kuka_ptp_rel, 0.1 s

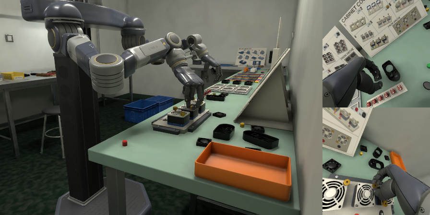R joints 16 72 -77 96 34 -107 89, 512 -53 69, 0 0 -100, 92 -40 0, 8, tips 9 35 124, 24 55 125, 6 61 125, -10 41 58, -22 41 53. L joints 90 74 -76 106 71 -71 12, 450 406 98, 0 -1 -100, -100 0 0, 22, tips 16 -28 125, 24 -65 125, 6 -65 125, -10 -40 66, -22 -40 59. Torso joints 476. Base. Camera 774 -791 267, -45 85 -26, 88 47 0

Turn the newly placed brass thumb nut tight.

R: GRIP(14.0)
L: GRIP(21.9)
